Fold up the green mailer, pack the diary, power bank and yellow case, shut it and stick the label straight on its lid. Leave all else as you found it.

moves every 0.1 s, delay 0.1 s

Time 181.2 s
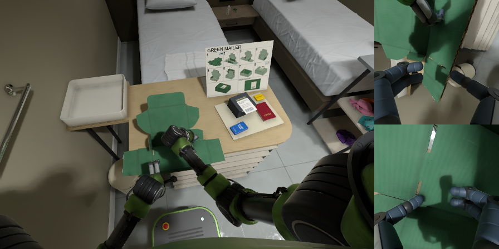C558 R500718348499600505418502443046t500468629i512531630m488531631e541657270 L465696311495564576515576437046t500533630i512469631m488469631e429650201 E490558

L463506497499546517500
L464514498497547517500
L464521498495547516500
L466529500493543514500
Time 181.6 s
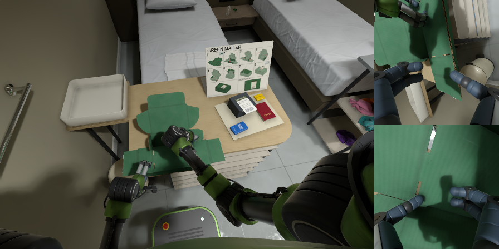C558 R500718349499600505418502443046t500468629i512531630m488531631e541657270 L453698310522567571468574441046t500532629i512469631m488469631e445649196 E490558

L472534500493537511500
L489532501495524507500
Ri500510506 L507525503497512504500
L522516505
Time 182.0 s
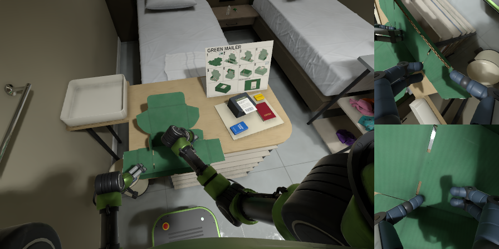C558 R500718348499600505418502443046t500468629i512531630m488531631e541657270 L445708309539574554439565455046t500532630i512469631m488469631e451652203 E490558

L528508508499502501500
Rt500497502 L521501515499506501500
L511495524500512501500
L506492530500518502500
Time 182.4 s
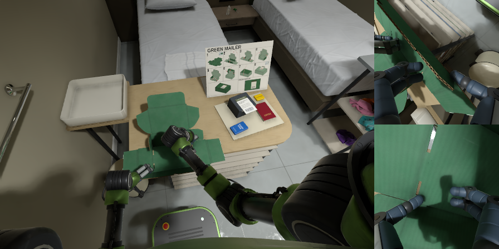C558 R500718349499600505418502443046t500468629i512531630m488531631e541657270 L453711313540576551436563457046t500532630i512469631m488469631e446654207 E490558

L507491531500521502500
L513492529499523503500
L519492526499523502500
L525493521498521502500t500499500
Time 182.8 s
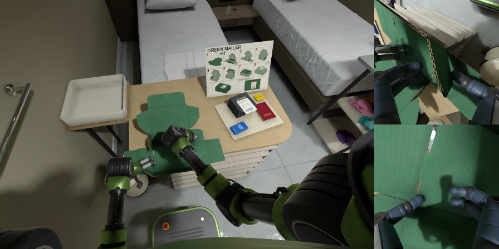C558 R500718348499600505418502443046t500468629i512531630m488531631e541657270 L456708322549577540426562474047t500533630i512469631m488469631e445657220 E490558

Ri500511506 L528495516498519501500
L531497509497518501500
L531499503496517500500
L531502496496516500500
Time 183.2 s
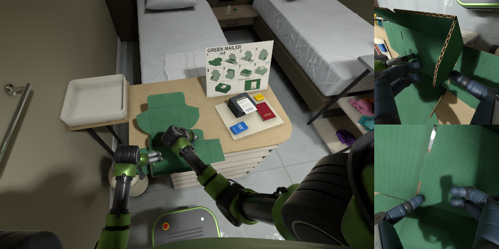C558 R500718348499600505418502443046t500468629i512531630m488531631e541657270 L465707326556579526421560490046t500533630i512469631m488469631e444658229 E490558

Rt500496502 L530504492496515499500
L528507487496515499500
L524508485496514499500
L516506488497510500500
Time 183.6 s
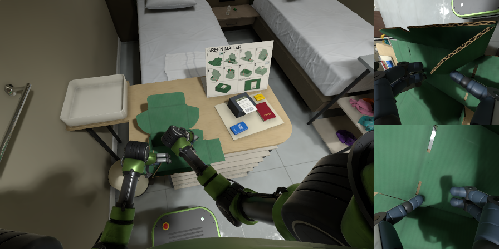C558 R500718348499600505418502443046t500468629i512531630m488531631e541657270 L475708323560579512420560501046t500532630i512469631m488469631e444659231 E490558

L508504493498506500500
hold
Ri500512506
hold
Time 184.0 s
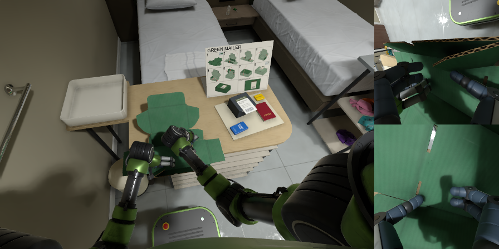C558 R500718348499600505418502443046t500468629i512531630m488531631e541657270 L478709320560579506420560506046t500532630i512469631m488469631e444659231 E490558

Lt500499499
hold
L501500500
Rt500495502
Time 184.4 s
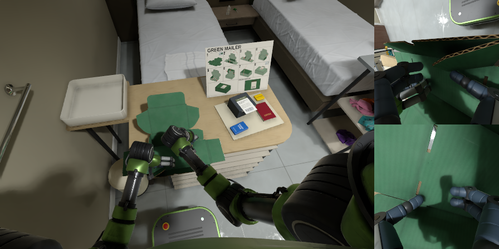C558 R500718348499600505418502443046t500468629i512531630m488531631e541657270 L478709320560579506420560506046t500532629i512469631m488469631e444659231 E490558

hold
L501500500t500499500
hold
hold
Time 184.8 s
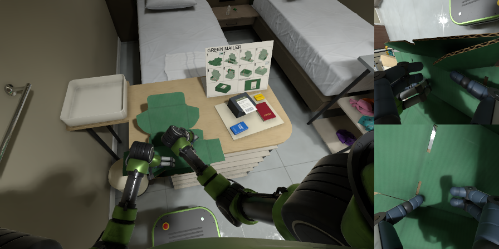C558 R500718348499600505418502443046t500468629i512531630m488531631e541657270 L478709320560579506420560506046t500532629i512469631m488469631e444659231 E490558

L493496515500500501500
Ri500513506 L484491528500501502500
L474487536t500500501
L467485532501501502500
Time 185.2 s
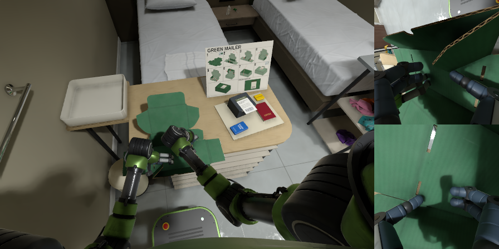C558 R500718348499600505418502443046t500468629i512531630m488531631e541657270 L475707325560580506420559506045t500531629i512469631m488469631e444659235 E490558

L456481516502501500500
Ri500513507 L447478499504500497500
L442481483507498493500
L443488472509494489500
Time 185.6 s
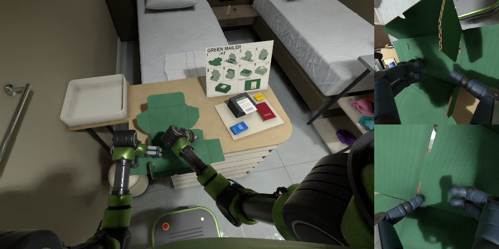C558 R500718348499600505418502443046t500468629i512531630m488531631e541657270 L458700329562578509421561509046t500532630i512469631m488469631e444659238 E490558

L447502461513489484500
Rt500495503 L453514452517483479500
L458521448519480477500
L462523449519479477500
